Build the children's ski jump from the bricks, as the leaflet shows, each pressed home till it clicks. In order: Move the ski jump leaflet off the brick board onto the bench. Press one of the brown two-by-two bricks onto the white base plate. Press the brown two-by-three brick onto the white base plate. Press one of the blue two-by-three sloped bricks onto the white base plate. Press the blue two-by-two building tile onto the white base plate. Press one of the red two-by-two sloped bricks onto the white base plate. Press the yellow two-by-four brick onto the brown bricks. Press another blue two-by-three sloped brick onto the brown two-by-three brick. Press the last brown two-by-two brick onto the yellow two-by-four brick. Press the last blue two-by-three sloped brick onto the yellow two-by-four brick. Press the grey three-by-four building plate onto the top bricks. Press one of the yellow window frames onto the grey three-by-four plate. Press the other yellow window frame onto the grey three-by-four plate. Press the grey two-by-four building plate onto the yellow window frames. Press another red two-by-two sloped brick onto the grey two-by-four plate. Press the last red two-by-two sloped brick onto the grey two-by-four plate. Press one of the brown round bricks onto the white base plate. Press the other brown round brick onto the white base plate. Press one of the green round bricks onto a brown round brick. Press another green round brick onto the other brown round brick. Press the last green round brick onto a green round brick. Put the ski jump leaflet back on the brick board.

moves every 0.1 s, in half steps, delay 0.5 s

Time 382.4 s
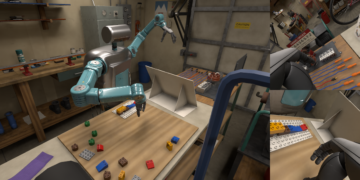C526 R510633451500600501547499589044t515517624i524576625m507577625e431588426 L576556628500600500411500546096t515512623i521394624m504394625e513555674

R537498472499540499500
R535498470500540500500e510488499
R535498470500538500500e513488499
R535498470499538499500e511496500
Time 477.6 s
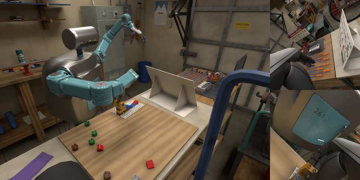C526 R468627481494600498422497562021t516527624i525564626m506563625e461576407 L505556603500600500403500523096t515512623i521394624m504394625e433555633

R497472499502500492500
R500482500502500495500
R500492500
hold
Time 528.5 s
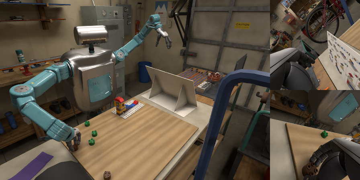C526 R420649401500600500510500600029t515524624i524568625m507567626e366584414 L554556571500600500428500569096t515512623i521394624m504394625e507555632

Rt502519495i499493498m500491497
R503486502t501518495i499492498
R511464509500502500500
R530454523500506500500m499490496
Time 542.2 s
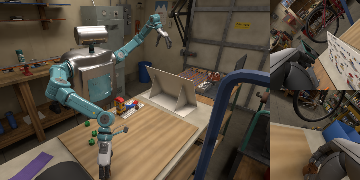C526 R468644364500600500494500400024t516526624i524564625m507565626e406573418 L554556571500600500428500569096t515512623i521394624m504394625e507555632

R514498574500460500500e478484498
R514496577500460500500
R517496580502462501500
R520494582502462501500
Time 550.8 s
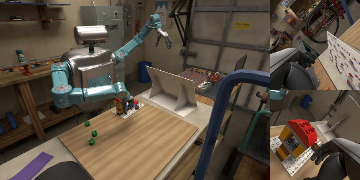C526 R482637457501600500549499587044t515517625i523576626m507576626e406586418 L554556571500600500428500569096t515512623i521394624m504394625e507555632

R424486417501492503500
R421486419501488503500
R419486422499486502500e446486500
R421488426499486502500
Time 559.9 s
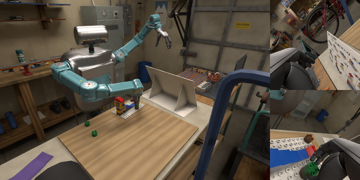C526 R502643493500600500516500599039t514520624i524574625m506575625e437590440 L554556571500600500428500569096t515512623i521394624m504394625e507555632

R453502396500516500500e428498442
R446506400500516500500e420502447
R443504402500518500500e412502451
R435500407499522502500e409498457
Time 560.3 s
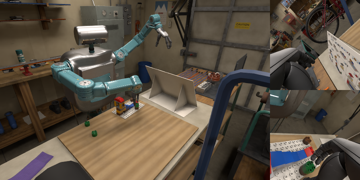C526 R498635483500600500520500598044t515517624i524576625m506577625e430586433 L554556571500600500428500569096t515512623i521394624m504394625e507555632

R427498411501522503500e404496462
R421492419502522501500e396492467
R414490426500522500500
R408488432499520502500
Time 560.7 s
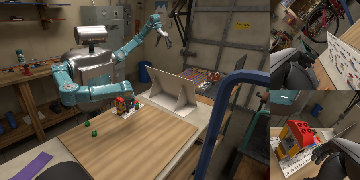C526 R487636462501600500532500595044t515517624i524576625m506577625e413586421 L554556571500600500428501569096t515512623i521394624m504394625e507555632

R405486437499520502500
R403488443499518502500
R405490449500516500500e398488510
R417500456502514501500
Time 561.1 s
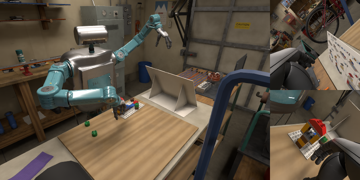C526 R470634444501600500547499588044t515517624i524576625m506577625e391585414 L554556571500600500428500569096t515512623i521394624m504394625e507555632

R433512464502512501500
R460526478501508503500
R485530491
R497522498
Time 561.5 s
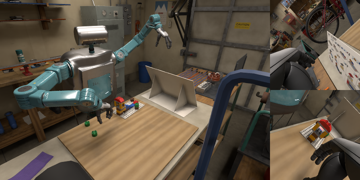C526 R450632432501600500559500581044t515517624i524576625m506577625e367583414 L554556571500600500428500569096t515512623i521394624m504394625e507555632

hold
hold
hold
R502518501
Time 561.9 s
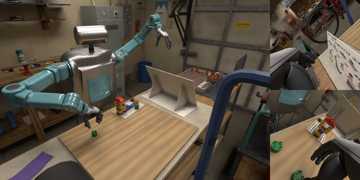C526 R440636427500600500564500577044t515517624i524576625m506577625e358584417 L554556571500600500428500569096t515512623i521394624m504394625e507555632

R502538501
R500548500
R500546500t500503500i500498500m500498500
R500536500t500505500i500495500m500495500
R500526500t500505500
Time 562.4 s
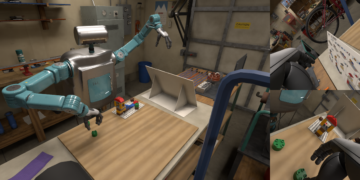C526 R440637427500600500564500577044t515517624i524576625m506577625e358585417 L554556571500600500428500569096t515512623i521394624m504394625e507555632

R500516500t500504500i500496500m500495500
Rt500504500i500496500m500495500
Rt500504500i500496500m500495500
Rt500504500i500496500m500495500
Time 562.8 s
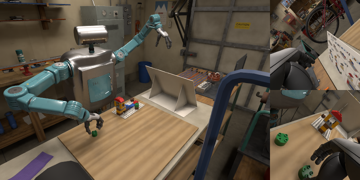C526 R440647427500600500564500577042t515518624i524575625m506576625e359588417 L554556571500600500428500569096t515512623i521394624m504394625e507555632

Rt500504500i500496500m500495500
Rt500499500i500496500m501500500
Rt500506499i500498500m500498499
Rt501516495i499495498m500494497
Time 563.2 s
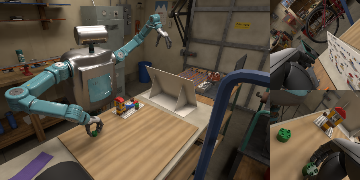C526 R440650427500600500564500577031t515524624i524570625m506569625e359589417 L554556571500600500428500569096t515512623i521394624m504394625e507555632

Rt502524493i498491497m499490496
R505486503t502518495i499492498m500492497
R514462508500498500500i499491498m500490497e508482495
R534448521500494500500
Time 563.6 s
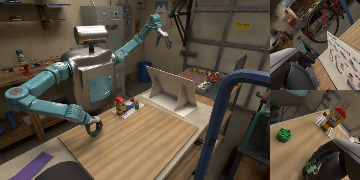C526 R440650427500600500564500577027t515525625i524567626m506567625e359588417 L554556571500600500428500569096t515512623i521394624m504394625e507555632

R563454536500490500500
R586466548500486500500
R596474554500484500500t501518494
R598480558500484500500e605494496
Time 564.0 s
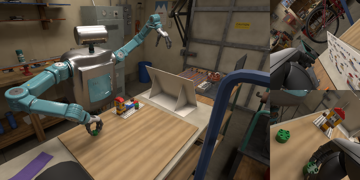C526 R441646428500600500563500577024t516527624i524567625m506566625e360587416 L554556571500600500428500569096t515512623i521394624m504394625e507555632

R596484561501486498500t501520494i498490497m499489496e607492504
R590486567499486497500t502523493i498489497m499488495
R585486575498488499500t502525492i498488496m499487495
R578486583500490500500
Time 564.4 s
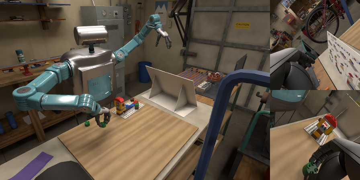C526 R457638437499600500556500583024t516527624i524567625m507566625e376586413 L554556571500600500428500569096t515512623i521394624m504394625e507555632

R570488589501492498500e587492530
R558490596501494498500e579488532
R550492603500496500500e573490535
R540494607500494500500e568492539
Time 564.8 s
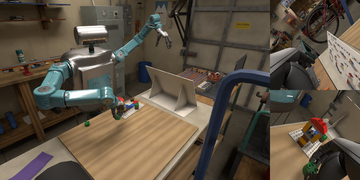C526 R477635451500600500547500588024t516527624i524567625m506566625e399585416 L554556571500600500428500569096t515512623i521394624m504394625e507555632

R532496609501492498500e564492541
R524498611501490498500
R516500613501486498500
R506500614501484498500
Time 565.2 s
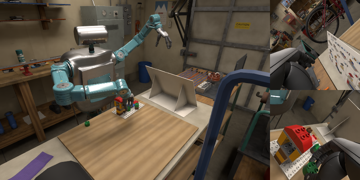C526 R490633471499600500543500590024t516527624i524566625m506566625e417583423 L554556571500600500428500569096t515512623i521394624m504394625e507555632

R495504612500480500500
R491510603500480500500e546500551
R492516586500482500500
R493522561501486498500
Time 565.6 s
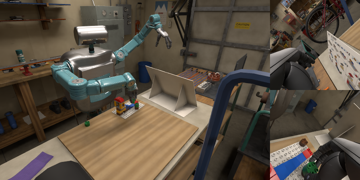C526 R496632495500600500535500594024t516527624i524566625m506566625e430582432 L554556571500600500428500569096t515512623i521394624m504394625e507555632

R495528535
R499524513
R500512504
R500504500
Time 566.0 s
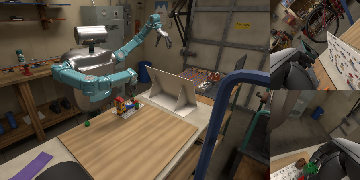C526 R495634516500600500522501598024t516527624i524566625m506566625e441582444 L554556571500600500428500569096t515512623i521394624m504394625e507555632

R498502499500498500500
hold
hold
R501506498502496501500
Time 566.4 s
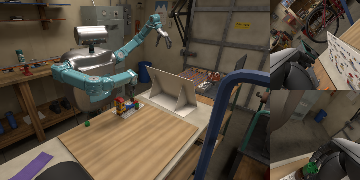C526 R494639521500600500519500598024t516527624i524566625m506566625e442585446 L554556571500600500428500569096t515512623i521394624m504394625e507555632

R500514496502494501500
R501516498502496501500
R502512501
R501510503e500520504
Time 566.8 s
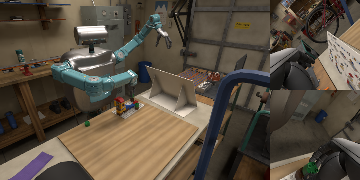C526 R494639521500600500518500598024t516527624i524566625m506566625e442586446 L554556571500600500428500569096t515512623i521394624m504394625e507555632

R500508500e498522503
R498504496t501524492e497514498
R496502495
hold
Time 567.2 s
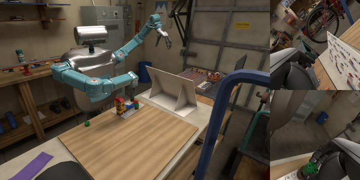C526 R494642521500600501516499599024t516527624i524566625m506566625e442588447 L554556571500600500428500569096t515512623i521394624m504394625e507555632

R500502496
R503502499
R504502500
R502502501
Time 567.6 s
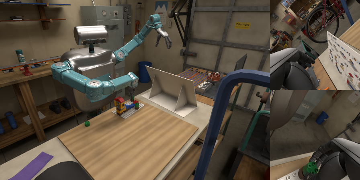C526 R494643521500600502516499599024t515527624i524566625m506566625e442591447 L554556571500600500428500569096t515512623i521394624m504394625e507555632

R497502501
R497508501
R498514499
R498518499
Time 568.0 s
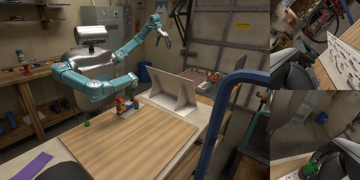C526 R494643521500600501516499599024t515527624i524566625m506566625e442592447 L554556571500600500428500569096t515512623i521394624m504394625e507555632

R500520500
R500516500
hold
hold
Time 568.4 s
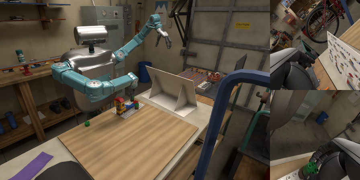C526 R494643521500600501516499599024t515527624i524566625m506565625e442592447 L554556571500600500428500569096t515512623i521394624m504394625e507555632

R498508499t500513497i499494499m500494498
R498502499t500501500i500500501m500500501
R500502500t500499500i500501500m500501500
Rt500498500i500501500m500501500
Ri500502499m500502499
Rt500498500i500503500m500502500
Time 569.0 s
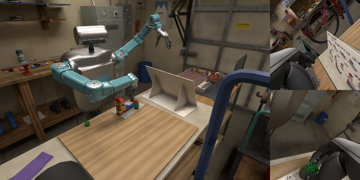C526 R494644521500600501516499599024t515527624i524566625m506565625e442592447 L554556571500600500428500569096t515512623i521394624m504394625e507555632

Rt500495500i500506500m500506500
hold
Ri500503500
R500498500t500499500m501501500
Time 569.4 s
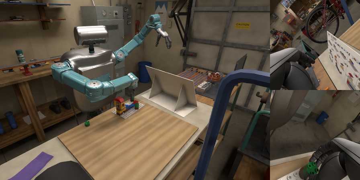C526 R494644521500600501516499599029t515524624i524568625m506568625e442592447 L554556571500600500428500569096t515512623i521394624m504394625e507555632

R495480497500498500500t500497500i500502500m501503500
R490452494
R468438483500496500500i500502500
R443438467500492500500e466462451
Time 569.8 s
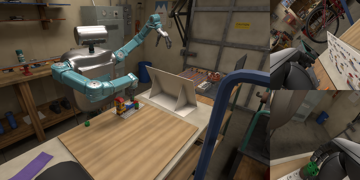C526 R494644521500600501516499599039t515520624i524574625m506573625e442592447 L554556571500600500428500569096t515512623i521394624m504394625e507555632

R423444453500490500500e452466440
R413454447500488500500e441476436
R410466440499488502500e430486434
R412476430499490502500e423492439
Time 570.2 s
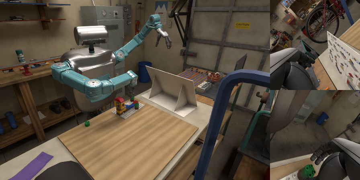C526 R491636519500600501514499599043t515518624i524576625m507576625e440588444 L554556571500600500428500569096t515512623i521394624m504394625e507555632

R417486421499492502500e411500439
R423496415e402506442
R431506409e396510451
R436512405e393512461
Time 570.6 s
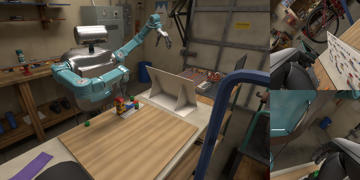C526 R473626508500600501506499600044t515517624i524576625m507576625e428583430 L554556571500600500428500569096t515512623i521394624m504394625e507555632

R438516402e390512468
R441518401499502502500e391510478
R440516403499506502500e386506487
R436516405499508502500e385502496
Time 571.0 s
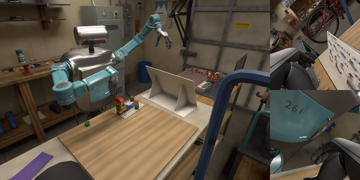C526 R455625488500600501503499600044t515517624i524576625m507576625e407583418 L554556571500600500428501569096t515512623i521394624m504394625e507555632

R431514409499512502500e385498505
R430512415499518502500
R435516430497520501500
R443526447498520499500
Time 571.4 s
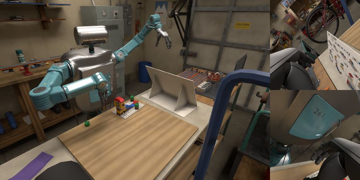C526 R444627470500600501505499600044t515517624i524576625m507576625e384586413 L554556571500600500428500569096t515512623i521394624m504394625e507555632

R463532468500514500500
R483536485
R498526496
R501512498
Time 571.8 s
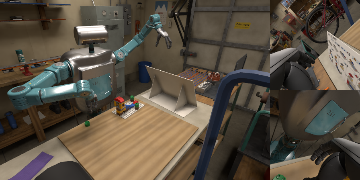C526 R430630453500600500517500599044t515517624i524576625m507576625e360585416 L554556571500600500428500569096t515512623i521394624m504394625e507555632

hold
hold
hold
R499506502500492500500
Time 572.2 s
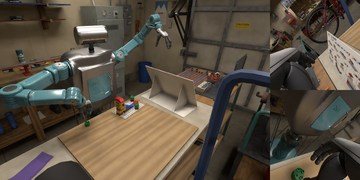C526 R425637448500600501523499597044t515517624i524576625m507576625e352586419 L554556571500600500428500569096t515512623i521394624m504394625e507555632

R498514503500482500500
R498522503500474500500
R496526502500472500500
R496530502499472502500
R495534504499476502500t500503500i500498500m500497500
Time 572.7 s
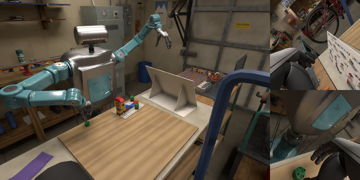C526 R425637448500600500522500597044t515517624i524576625m507576625e353586418 L554556571500600500428500569096t515512623i521394624m504394625e507555632

R496536502500486500500t500505500i500495500m500495500
R500534500498494499500t500505500e505506499
R500522500t500504500i500496500m500495500e505500499
R500506500500500500500t500504500i500496500m500495500
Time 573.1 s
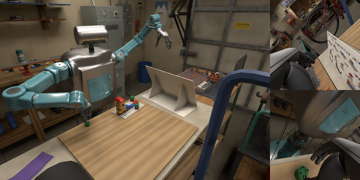C526 R424642449500600501504499600044t515517624i524576625m507576625e358589417 L554556571500600500428500569096t515512623i521394624m504394625e507555632

R500500500i500496500m500495500
Rt500504500i500496500m500495500
Rt500501500i500496500m500498500
Rt500499500i500496500m500501500
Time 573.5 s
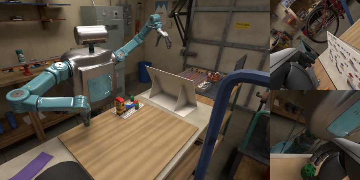C526 R424649449500600500494500600035t515522624i524572625m507572625e360591417 L554556571500600500428500569096t515512623i521394624m504394625e507555632

Rt500505499i500498500m500497499
Rt501516496i499495498m499492497
Rt502521495i499493498m499490497
R502486501t502519495
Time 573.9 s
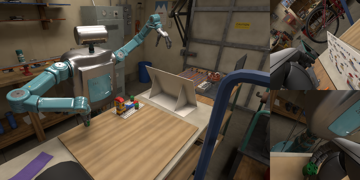C526 R423650449500600500495500600028t515524624i524567625m507567626e360591417 L554556571500600500428500569096t515512623i521394624m504394625e507555632

R506462506i499492498
R517442518500502500500i498491497m500490496
R535436535500506500500t501518495
R550438549500510500500
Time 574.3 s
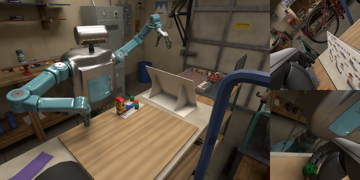C526 R423650449500600500495500600025t515526624i524566625m506566625e360591417 L554556571500600500428500569096t515512623i521394624m504394625e507555632

R560442560500512500500t501519494i499490497m500490496
R564448565500512500500t501520494e574484489
R566454568501514498500t501521493m500489496e581480493
R568458569503516499500t502524492i498488497m499488495e581480498
